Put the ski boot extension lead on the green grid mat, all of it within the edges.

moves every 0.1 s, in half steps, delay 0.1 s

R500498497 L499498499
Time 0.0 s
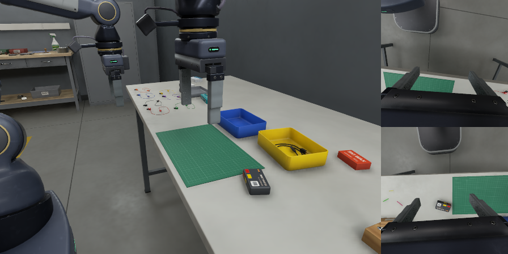C523 R503538355500600500462500592110e464474287 L445549417500600500461500592110e378472381

R501498487
R504500473
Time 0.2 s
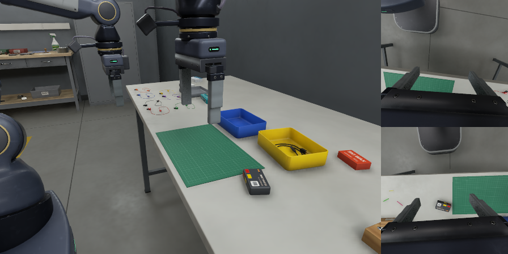C523 R503538354500600500462500592110e464474287 L445549417500600500461500592110e378472381

R511498446
R517498419
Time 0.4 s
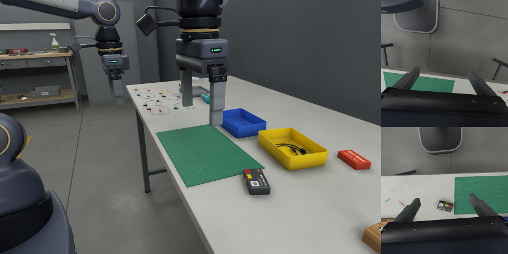C523 R504538351500600500462500592110e463474285 L445549417500600500461500592110e378472381

R523498402
R524498401
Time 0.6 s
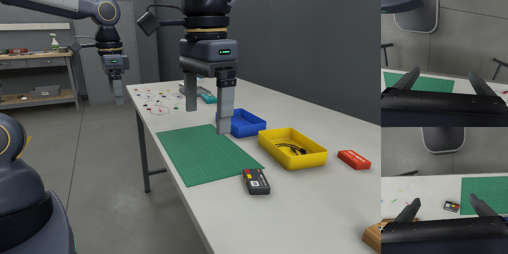C523 R507538339500600500462500592110e462471275 L445549417500600500461500592110e378472381

R519498415
R512500442
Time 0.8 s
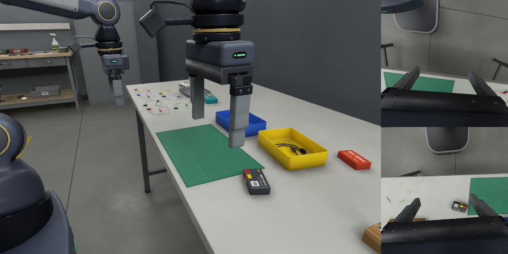C523 R509538331500600500462500592110e461471271 L445549417500600500461500592110e378472381

R505500469
R501498487
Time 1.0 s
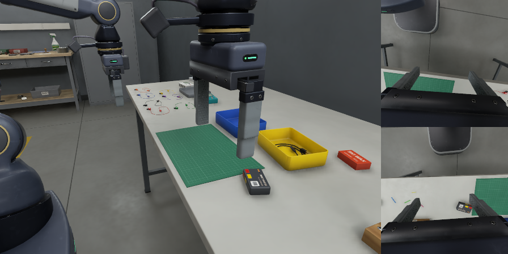C523 R510538325500600500462500592110e460470265 L445549417500600500461500592110e378472382

hold
R499498499
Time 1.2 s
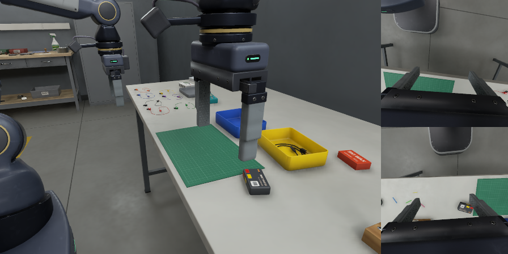C523 R510538325500600500462500592110e460470265 L445549417500600500461500592110e378472382

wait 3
R497498497
hold
R497498497
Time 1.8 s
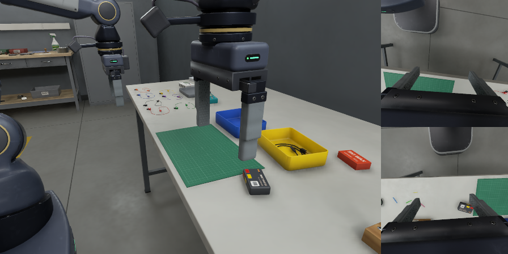C523 R510538325500600500462500592110e460470265 L445549417500600500461500592110e378472381

hold
hold
L514502497501500499460
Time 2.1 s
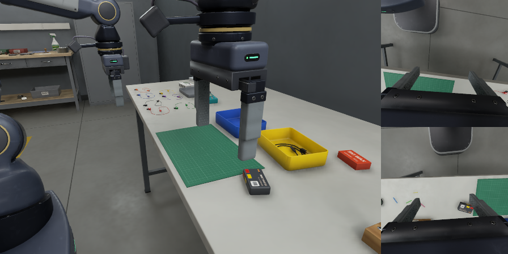C523 R510538325500600500462500592110e460470265 L445549417500600500461500592110e378472381

L532504495501500496460
L559508493503500494460
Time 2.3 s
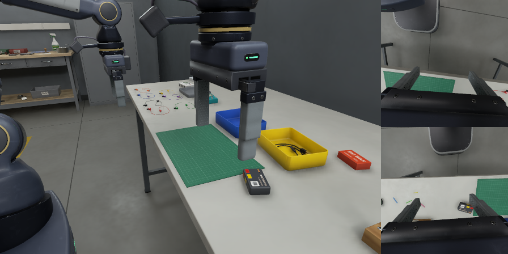C523 R509538325500600500462500592110e460470265 L448549417500600500461500592110e379472382

L580512492504500493500
L597516491503500491460
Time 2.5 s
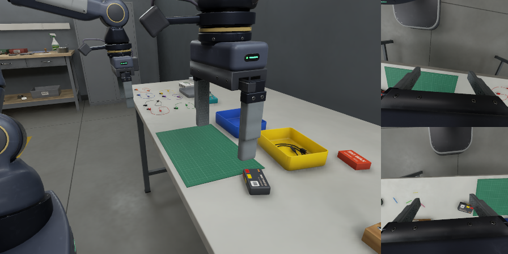C523 R510538325500600500462500592110e460470265 L458551416503600502461500592092e386472386

L600516491503500491460
L599516490504500490460
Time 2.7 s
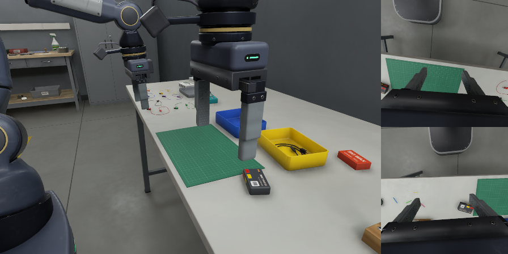C523 R510538325500600500462500592110e460470265 L469553415506600502461500592063e394473391

L599516490505500489464
L597514491504500490500
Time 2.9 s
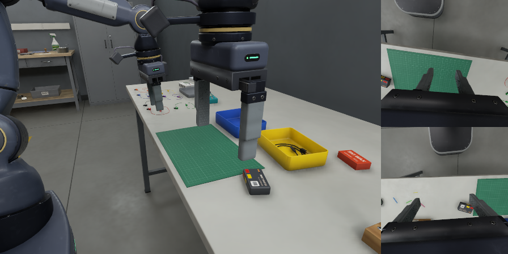C523 R510538325500600500462500592110e460470265 L480555415509599504461500592034e401474393

L600514491504500490500
L599516493504500490500
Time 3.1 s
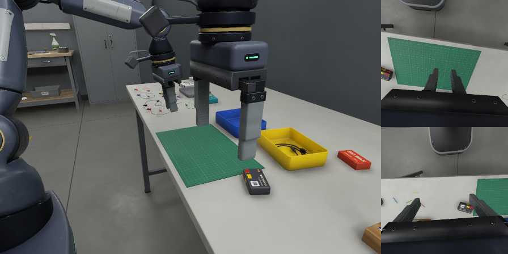C523 R510538325500600500462500592110e460470265 L488556414512599505461500592027e406475395

L600516491504500490500
L600516491504498490500
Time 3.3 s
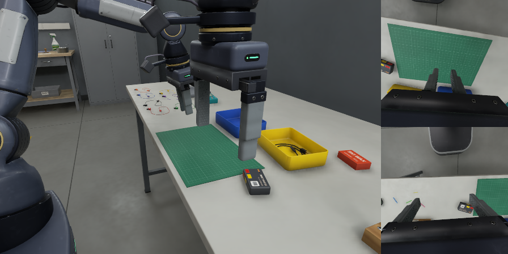C523 R510538325500600500462500592110e460470265 L502559413516599507461500592027e419479397

L600514491504500490500
L599514493505500489500
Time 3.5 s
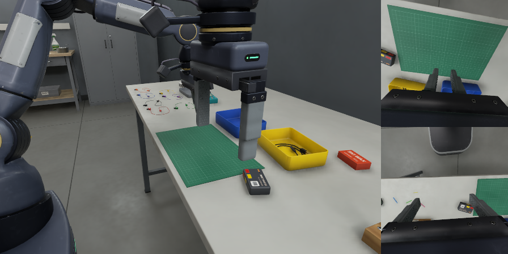C523 R510538325500600500462500592110e460470265 L514560412519598508461500592027e427482397

L599514493505500489500
L600514491504500490500
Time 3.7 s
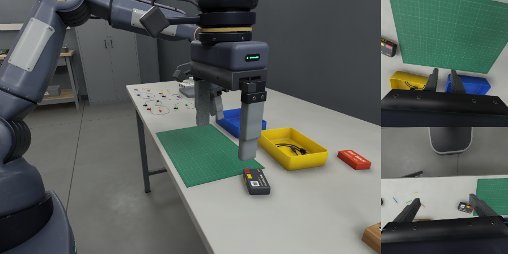C523 R510538325500600500462500592110e460470265 L522562411522597510461500592027e431484397

L599514493504500490500
L599514493504500490500
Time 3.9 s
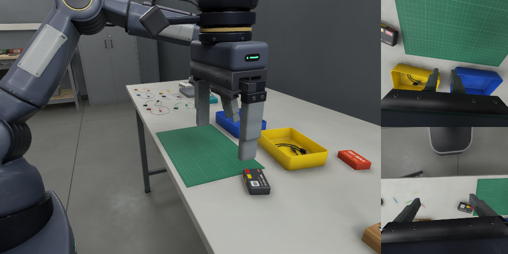C523 R510538325500600500462500592110e460470265 L536564410526596511461500592027e444491396

L598514494504500490500
L596514493504500490500
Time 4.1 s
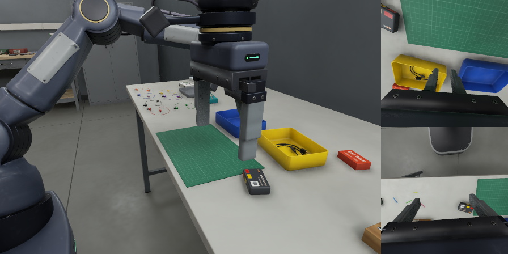C523 R510538325500600500462500592110e460470265 L547566409529595512461500592027e453498393

L588514493506500491500
L565510496504500493500
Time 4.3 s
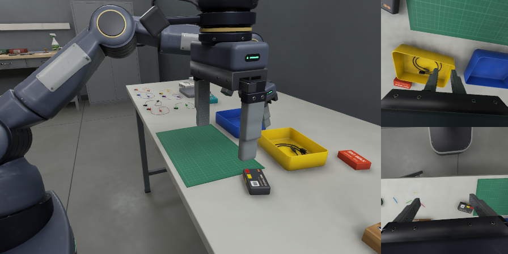C523 R510538325500600500462500592110e460470265 L555567409531594513461500592027e457502392

L544504498503500494500
L520500500
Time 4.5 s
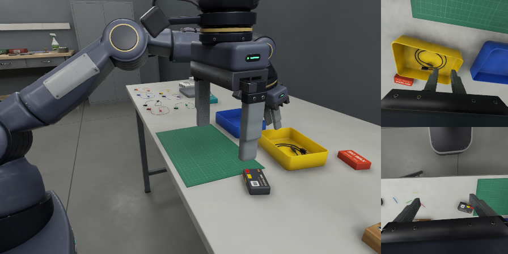C523 R510538325500600500462500592110e460470265 L562569408533593514461500592027e465511388

hold
hold
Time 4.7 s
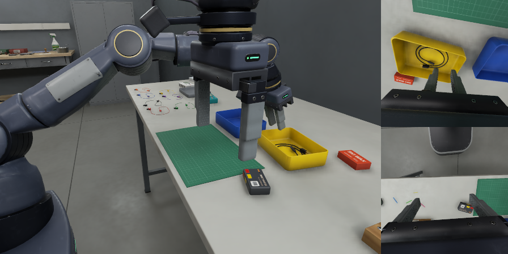C523 R510538325500600500462500592110e460470265 L563569408533593514461500592027e466512388

hold
L497498500
L497496500
L496496499
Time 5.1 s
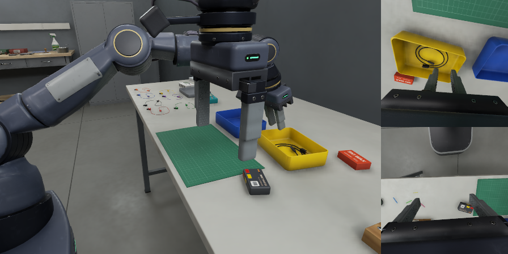C523 R510538325500600500462500592110e460470265 L563569408533593515461500592027e465511388

hold
hold
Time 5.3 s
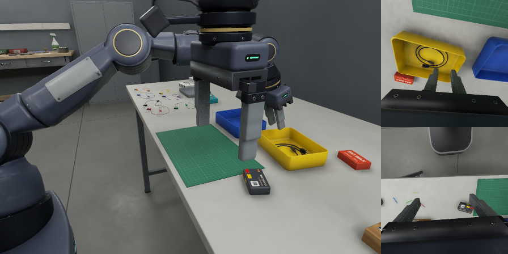C523 R510538325500600500462500592110e460470265 L563568408533593515461500592027e465511388

L497498500
hold
L500506503
L504522504
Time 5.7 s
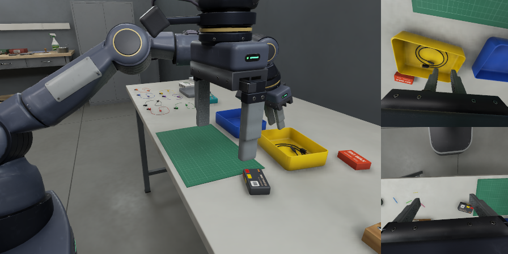C523 R510538325500600500462500592110e460470265 L563568408533593515461500592027e465511388

L511542508
L517556511
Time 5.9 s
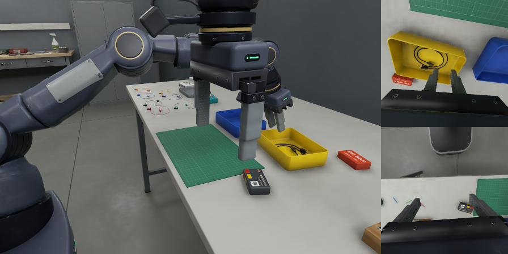C523 R510538325500600500462500592110e460470265 L564573409533593514461500592027e467515389

L516556510
L511548505500500500500
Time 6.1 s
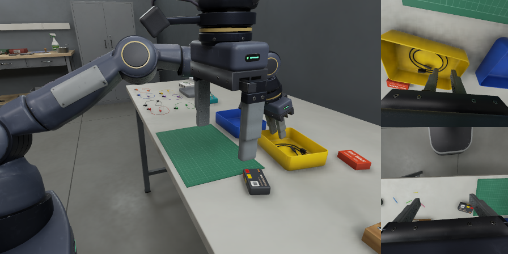C523 R510538325500600500462500592110e460470265 L566580411533593514461500592027e469520389

L506532503
L501522501
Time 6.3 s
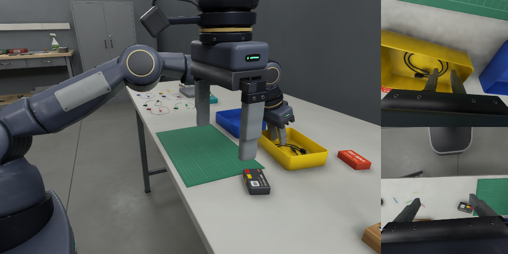C523 R510538325500600500462500592110e460470265 L567584411533593514461500592027e471523389

L497512500
hold
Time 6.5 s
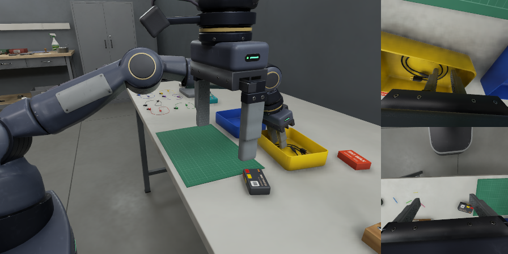C523 R510538325500600500462500592110e460470265 L567585411533593514461500592027e471523389

hold
hold
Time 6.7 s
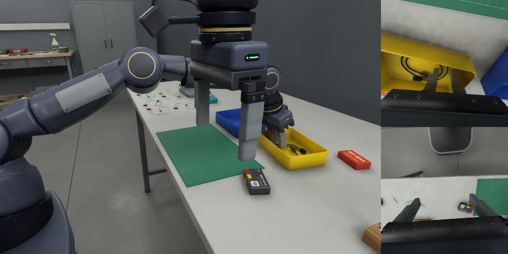C523 R510538325500600500462500592110e460470265 L567585411534593514461500592027e471523389

hold
L497500500
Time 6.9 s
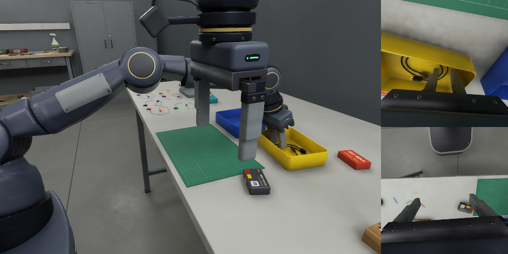C523 R510538325500600500462500592110e460470265 L567585411534593514461500592027e471523389

L497496500499500501473
hold
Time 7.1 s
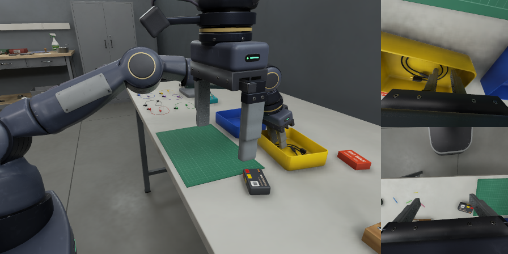C523 R510538325500600500462500592110e460470265 L567585411533593514461500592027e471524389

hold
hold
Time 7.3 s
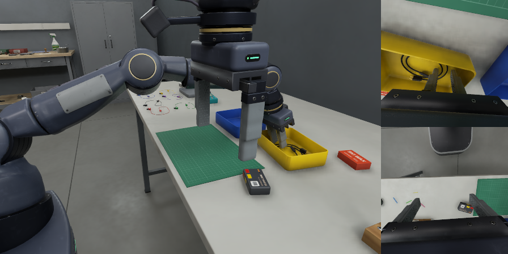C523 R510538325500600500462500592110e460470265 L567585411533593514461500592020e471524389

hold
hold
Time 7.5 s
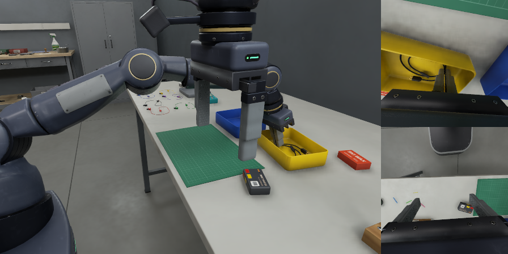C523 R510538325500600500462500592110e460470265 L567585411533593514461500592002e471524389

L497496497
L494482497
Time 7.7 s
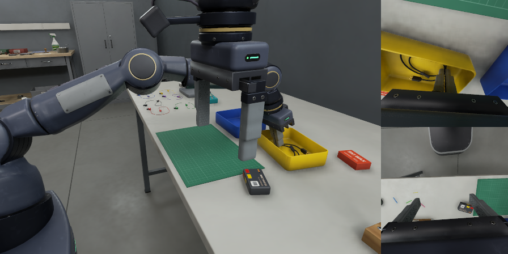C523 R510538325500600500462500592110e460470265 L567585411533593514461500592002e471524389

L491466497
L491448497
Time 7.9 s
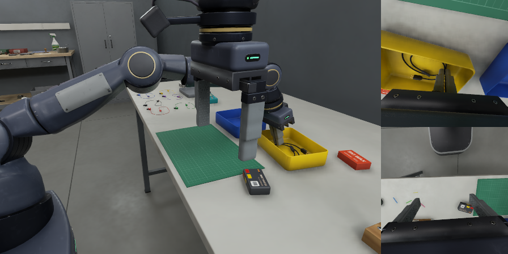C523 R510538325500600500462500592110e460470265 L567583411533593514461500592002e471523389

L491438494501500499500
L487422493501500496500
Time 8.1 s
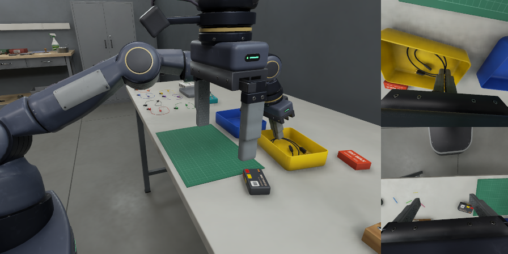C523 R510538325500600500462500592110e460470265 L566575411534593514461500592002e469518388

L484412493504500493500
L484400493506500491500
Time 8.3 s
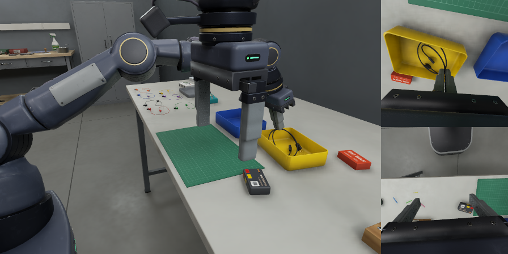C523 R510538325500600500462500592110e460470265 L565566410536592515461500592002e466512388

L486396492504500493500
L487398493503500491500
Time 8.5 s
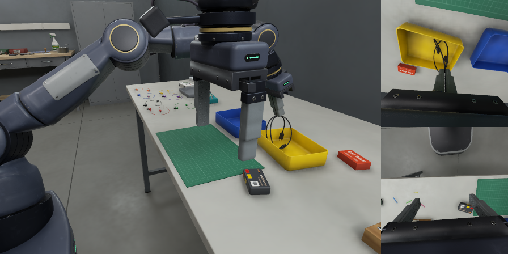C523 R510538325500600500462500592110e460470265 L563555409539591517461500592002e463507387

L487402493503500491500
L489428495503500494500
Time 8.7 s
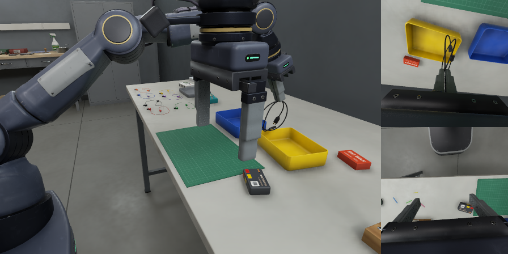C523 R510538325500600500462500592110e460470265 L562544409542589518461500592002e461503385

L493452496
L496478499501500499500
